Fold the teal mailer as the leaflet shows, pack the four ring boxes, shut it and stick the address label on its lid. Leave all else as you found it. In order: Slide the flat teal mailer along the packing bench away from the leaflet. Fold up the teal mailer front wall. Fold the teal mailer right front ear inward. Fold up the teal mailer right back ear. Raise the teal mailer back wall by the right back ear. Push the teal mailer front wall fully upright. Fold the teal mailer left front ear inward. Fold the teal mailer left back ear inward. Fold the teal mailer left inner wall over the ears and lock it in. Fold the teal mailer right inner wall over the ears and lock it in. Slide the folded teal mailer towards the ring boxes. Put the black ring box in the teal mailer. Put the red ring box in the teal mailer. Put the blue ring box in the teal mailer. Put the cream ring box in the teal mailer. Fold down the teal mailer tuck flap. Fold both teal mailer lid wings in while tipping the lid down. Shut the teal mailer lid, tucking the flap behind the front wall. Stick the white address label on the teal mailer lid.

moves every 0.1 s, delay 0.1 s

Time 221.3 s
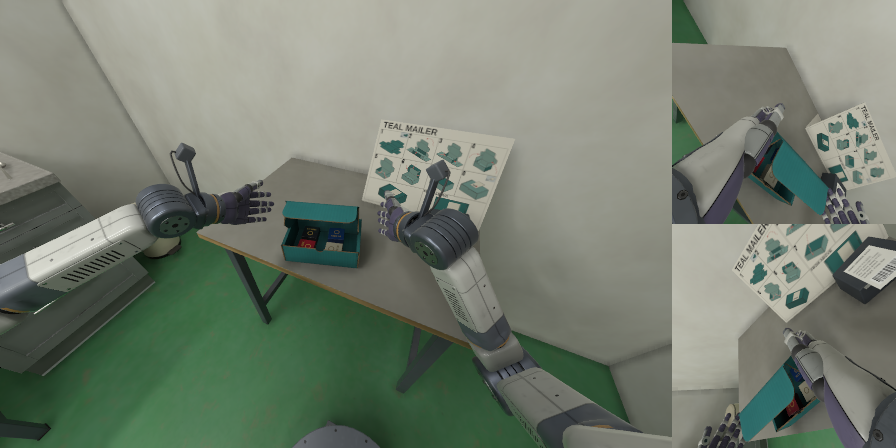C543 R518584352416521550553552567029t555604575i526643597m502652603r483645598l460622585e586625278 L471584359595521523531448420028t556396574i527357596m501349605r484355598l460377585e373576272 E500543

Lm502498498
hold
Lr500499498
hold
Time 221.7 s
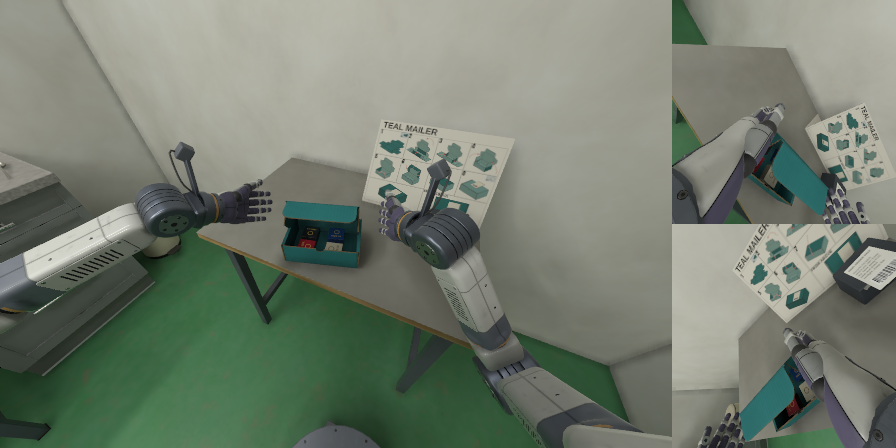C543 R518584352416521550553552567030t555604575i526643597m504654602r483645598l460622585e586625278 L471584359595521523531448420029t556396574i527357596m504347602r482356600l460377585e374576272 E500543

L501501500
hold
Lr500497497
hold
Lr500497497
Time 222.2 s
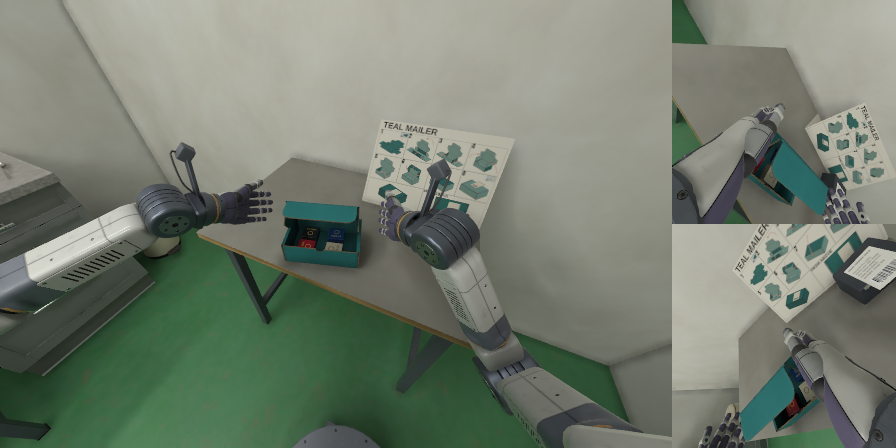C543 R518584352416521550553552567030t555604575i526643597m504654602r483645598l460622585e586625278 L471584359595521523531448420029t556396574i527357596m504347602r483357600l460377585e374577272 E500543

Lr500499498
Lt507505503i499503504m500501501r500501500
Lt521527517i498508510m500510509r500502502l500501501
Lt518557536i496523521m500525518r502513511l503505506
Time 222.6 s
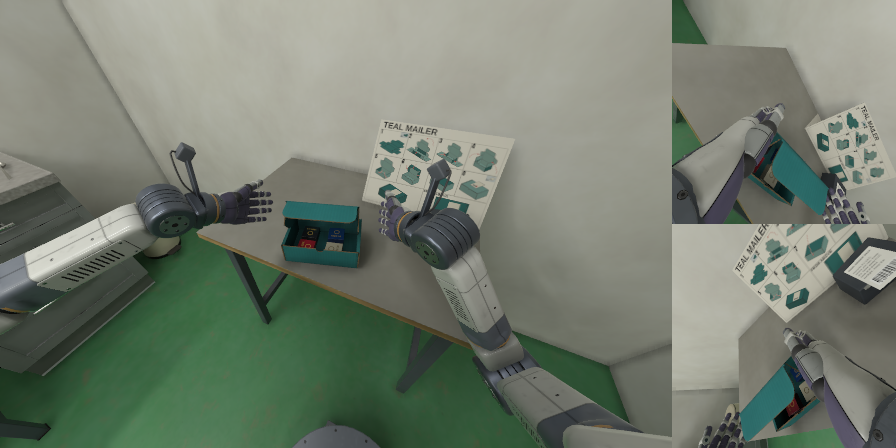C543 R518584352416521550553552567030t555604575i526643597m504654602r483645598l460622585e586625278 L471584359595521523531448420030t557397574i527357597m504347602r483357600l460377585e374577272 E500543

Lt489582545i495532523m500530518r503522516l507511512
Lt443592534i497525516m500529513r504527516l509513513
Li498517508m500521507r503520509l508513511
Lt460535501m500516503
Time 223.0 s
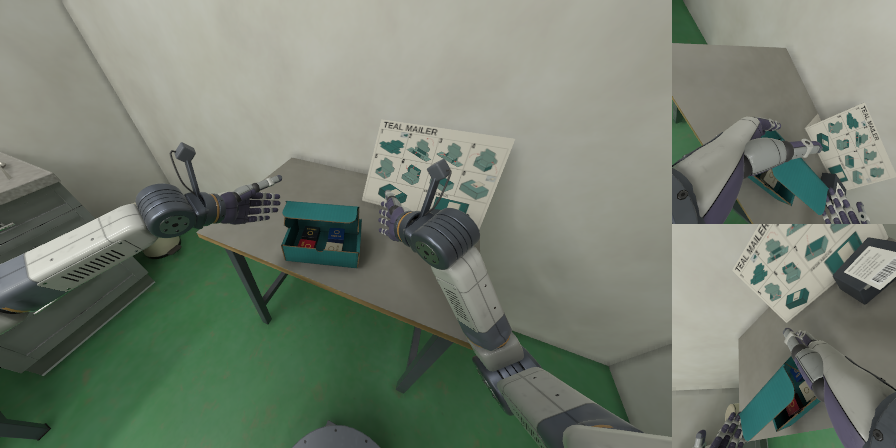C543 R518584352416521550553552567030t555604575i526643597m504654602r483645598l460622585e586625278 L471584359595521523531448420079t557476622i522387621m504378622r486379618l467386595e374577272 E500543

Lt485513497r501507501l503505503
Ll501502502
Rt507496502i499497504m500496504 Lt498502499l501502501
Rt522473516i495487513m499467521r500485512l501496505 Ll501502501
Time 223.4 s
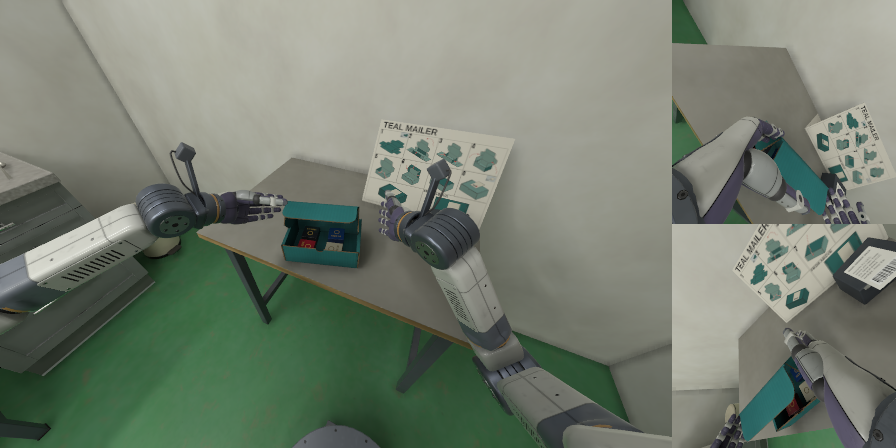C543 R518584352416521550553552567030t555604575i526643597m504654602r483645598l460622585e586625278 L471584359595521523531448420096t516512623i521398625m504394625r488392621l471395602e374577272 E500543

Rt518443535i491475521m500416515r503440522l504470518 Ll501500500
Rt489417545i490468522m502399476r506404496l514430508 Ll501501501
Rt443408534m503427452r507415457l518423476
Rt446437517i497485507m502471457r505454449l511448459 Ll500499500
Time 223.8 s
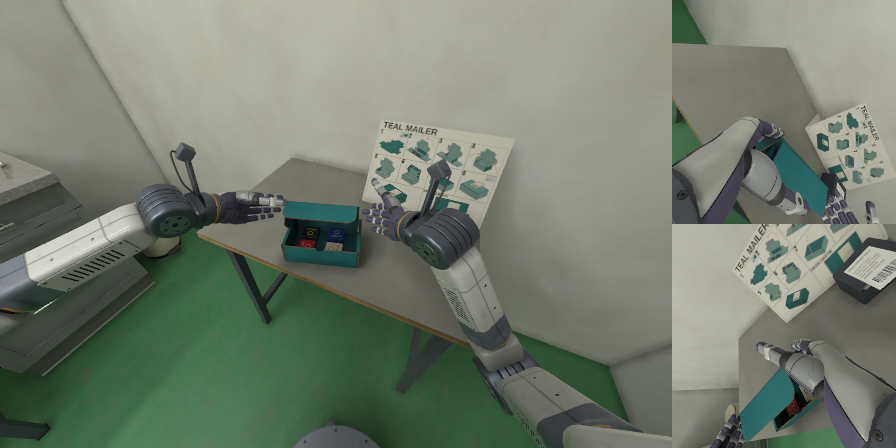C543 R518584352416521550553552567028t575554607i518621616m504572618r485586619l467591603e586625278 L471584359595521523531448420096t516512623i521398625m504394625r488393621l472396602e374577272 E500543

Rt460467502
Rt485487497m500499495l504499489
Rt493494498r500500497l502500495
Rr500500498
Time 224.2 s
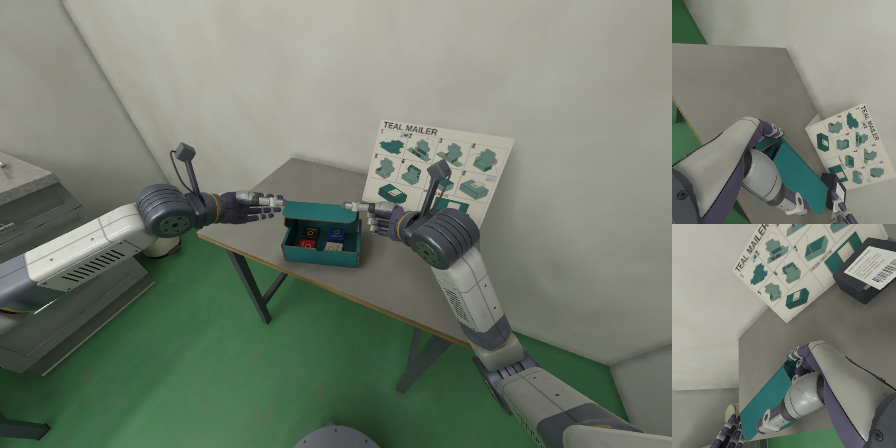C543 R518584352416521550553552567069t518491624i515606624m506543575r490540568l478538563e586625278 L471584359595521523531448420096t516512623i521398625m504394625r488393621l472397603e374577272 E500543

Rl501500498
Rl500501499
hold
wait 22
R504502505503494497500
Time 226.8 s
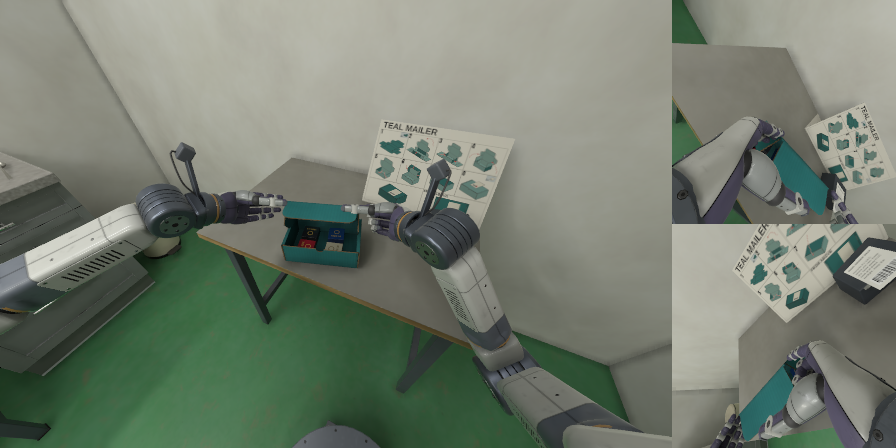C543 R518584352416521550553552567072t515488623i515606624m506544574r490540566l479539560e586625278 L471584359595521523531448420096t516512623i521398625m504394625r488393621l472397603e374577272 E500543

R508505509506488494500
R512506512508484492500
R512506511508484491500
R511505511509484491500
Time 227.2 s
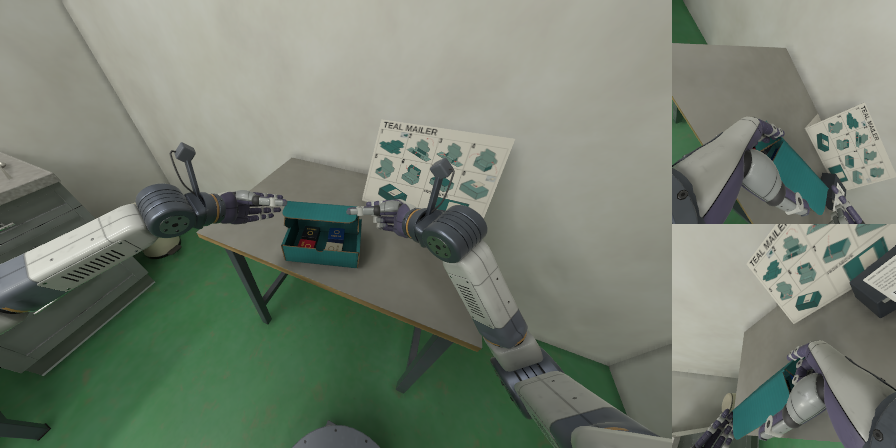C543 R520586355411525538545542578072t515488623i515606623m506544574r490540566l479539560e593623276 L471584359595521523531448420096t516512623i521398625m504394625r488393621l472397603e374577272 E500543

R510506511509484492500
R510506511509483492500
R511506511508484492500
R510505512509484491500
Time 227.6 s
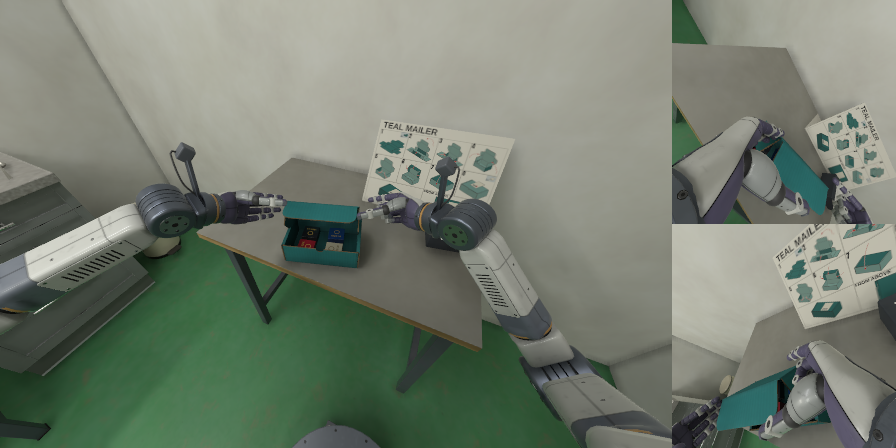C543 R524588358408532521531528591072t515488623i515606623m506544574r490540566l479539560e603618275 L471584359595521523531448420096t516512623i521398625m504394625r488393621l472397603e374577272 E500543

R510506511508484492500
R509505511509484492500
R510506511508484491500 L500499501500501501500t499497501i500499500m500504500r500504500l500501501
R509505511509484491500 L502497503501505506500
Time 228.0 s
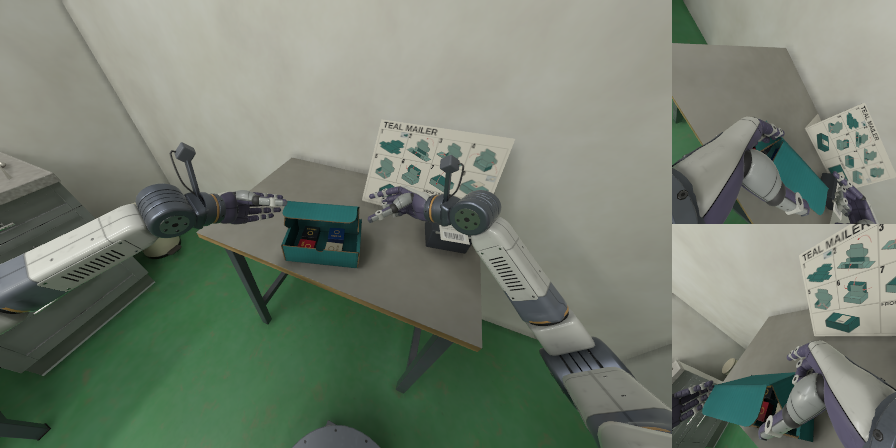C543 R528591362409540506513515598072t515488623i515606623m506544574r490540566l479539560e610612276 L471584359595521523531448420096t516512623i521398625m504394625r488393621l472397603e374577272 E500543

R510506511509484491500 L505494505502508512500t500493502i500503500m500506501r500506500l500504502
R509506511509484492500 L507492506503511516500t500495501m500505500r500504500l500502501
R509506511508484492500 L508491506504512517500t500495501i501500500m500502500r500506500l500504502
R508505511508483491500 L508491506504512517500t500492501i500500501m500502500l500504502
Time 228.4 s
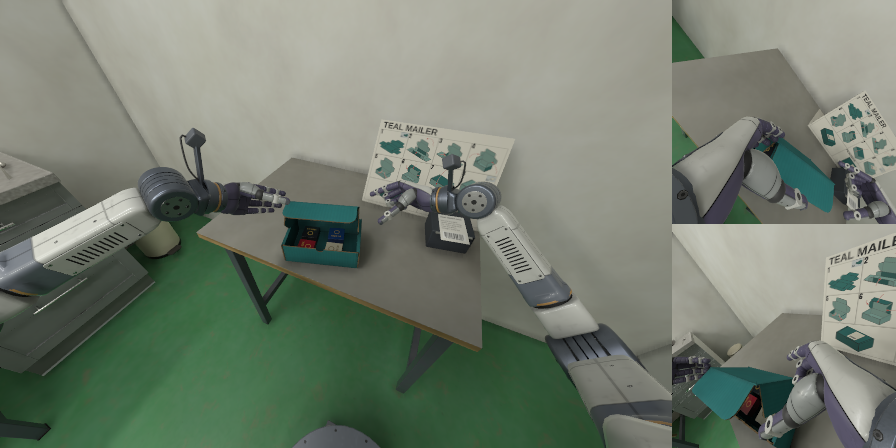C543 R532593365414551492492503600072t515488623i515606623m506544574r490540566l479539560e612607280 L473582360592536514530455416090t515506624i521401626m504401625r488400621l472400604e376575276 E500543

R507505511509483491500t500501501i500499501 L508491507504512517500t500496500i500505500m500506500r500506500l500504502
R504505511509484491500 L507491507503511517500t500497500i500510500m500506500r500506500l500505502
R502506511509484492500t500503501i500497501 L508492506503511517500t500497499i500509499m500510500r500506500l500505502
R499505511509484492500 L508492506503511517500i500507499m500505500r500506500l500506502
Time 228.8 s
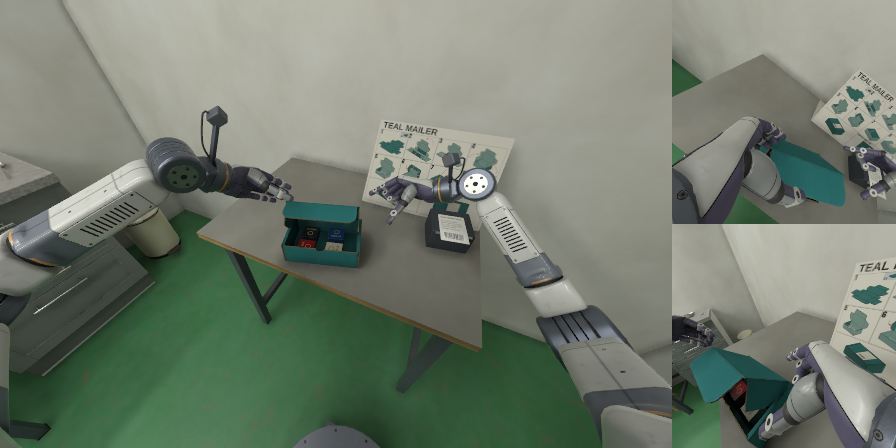C543 R535596369424562480470494595070t515488623i515604624m506544574r490540566l479539560e609604286 L475580362583555502525466409079t515501625i521407626m504406625r488407621l472405607e380571285 E500543

R497505512509484492500t500504501i500497501 L509492506504512517500t500491500i500504500m500505500r500506500l500507502
R495505512509484491500t500505501 L509492506504511517500t500495500i500505500m500505500r500505500
R493505512509484491500t500507502i500496501m500500497r500500498l500500498 L510494505504511517500t500495500i500505500m500505500r500506500l500505501e518482521
R490506512509484491500t500504500i500497500m501500500r500500499l500499500 L511494504503511517500t500496500m500505500l500503500
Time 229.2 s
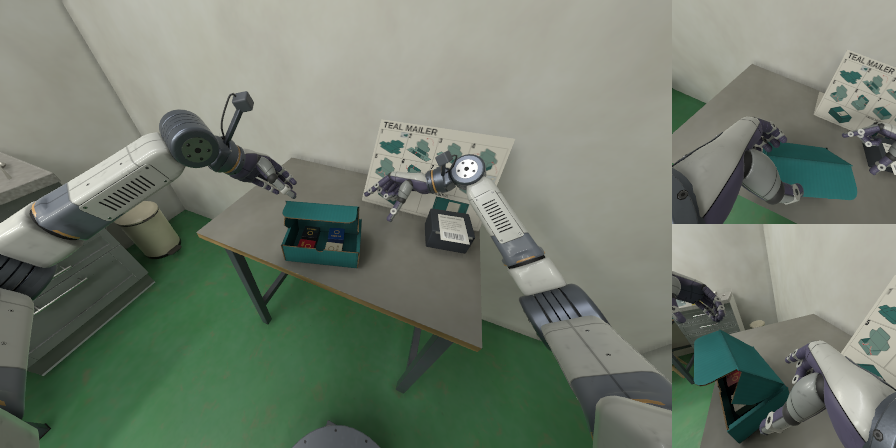C543 R534598374437572473449488585063t515494625i515600626m506544574r490540566l479539560e604600294 L478577364568573493517475405065t515493624i521414625m504413625r488414621l472413609e387566294 E500543

R488506512508484491500t500503500m500500501 L512496503503511517500t500496500i500505500m500505500r500504500l500503500
R486506513508484491500i500498499r500500501l500500501 L513498502503511517500t500495500l500502500
R485505513509484492500t500507499i500497499 L514499502504512517500t500498500i500502500m500501500r500502500l500502500
R484505513509484492500t500503500i500496500 L516501501504512517500t500494500i500503500m500501500
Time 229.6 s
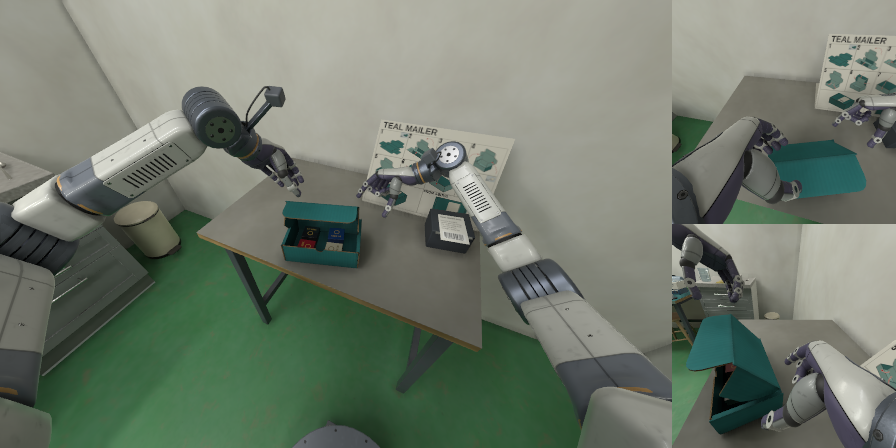C543 R530601378452582469431486571057t516498625i515595626m506544575r490540566l478539560e596593303 L482577365548587488507482402054t515489624i521419625m504419625r488418621l472416609e394560301 E500543

R483505513509484491500t500508500i500495500 L518501499504512517500t500499500i500501500
R484506513509484491500t500504500i500494500 L519503498503511517500t500495500i500503500m500502500
R484506512509484491500t500509500i500490500 L519504498503511517500t500501500i500499500
R484506512509484492500t500501500i500497500m500500499 L519505498504511517500i500499500
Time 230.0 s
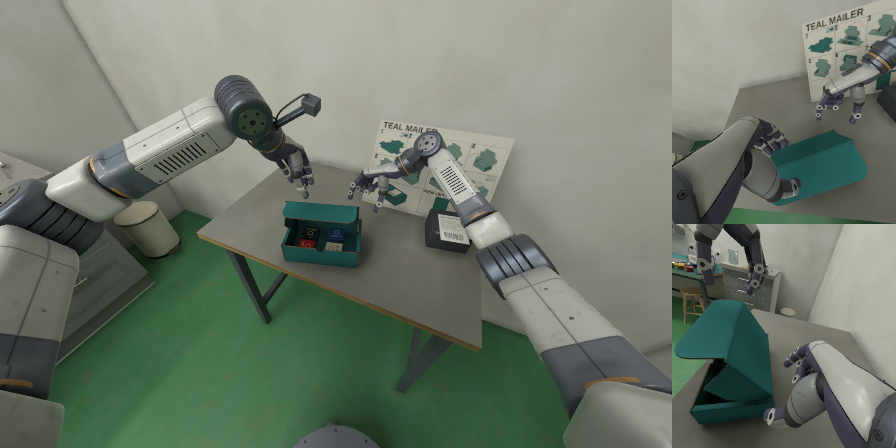C543 R524604383468590470416488552046t516505625i515589625m506544575r490540566l478539560e585586311 L488578365525596486495487401049t515485624i521421625m504420625r488419621l472418609e403555308 E500543

R484506512509484492500t500504500i500495500m500500497r500501498l501500498 L519506498504511516500i500499500
R483506512509484491500t500507500i500495500m500500499r500501500l501500500 L516508498503510514500
R484506512509484491500t500509500i500489500m500500501 L513514498502508511500
R484507511508485492500t500509500i500495500r500500501l500500501 L508521498502505507500e509501504
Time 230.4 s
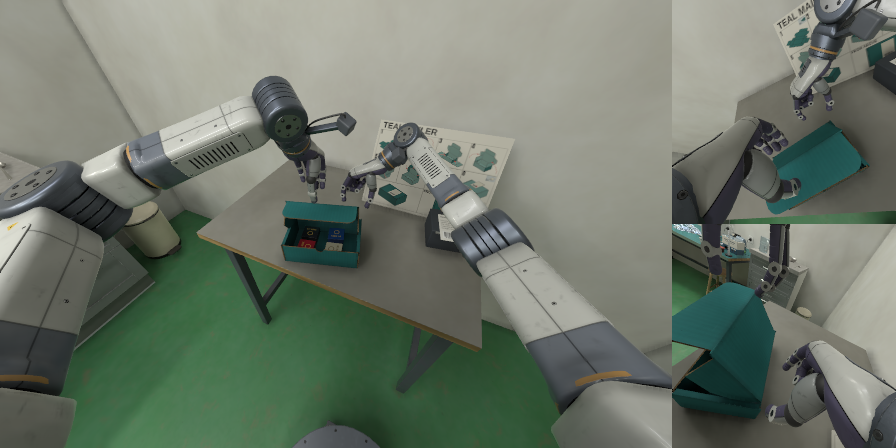C543 R519606388485596476405493532036t516512625i515581625m506544573r490541565l479539559e572576317 L494581364503599489483489402051t515486624i521420625m504420625r488419621l472418609e412551312 E500543

R485509510507486493500t500508500i500495500 L504527499
R489515505506490494500t500502500i500496500 L500528497504501501500
R492522500504493496500t500503500 L498528493507500499500
R499532496502497498500t500503499i500495499m500500499l500500499 L498526489510500498500
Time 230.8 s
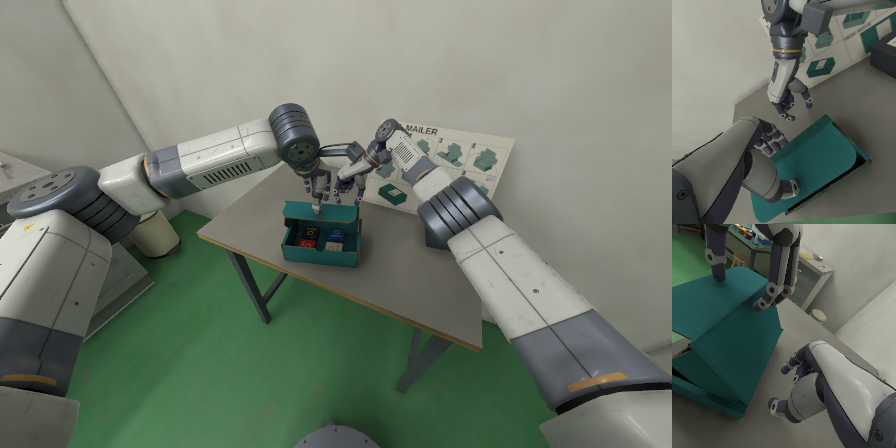C543 R514610391497599483401499515025t516519625i515574626m506544574r490541566l479539560e554562320 L495590363498600493480493402051t515487624i521420625m504420625r488419621l472418609e415553313 E500543

R499534493t500502500i500499500m500499500l501500500e519531498 L500524488512500497500
R501529491m501500500l501500500e530537495 L499522490516500497500t500499500
R499519488500500500500t499500500m500500501l500500501 L499521494518500497500t500498500
R499507491 L499519498516500497500
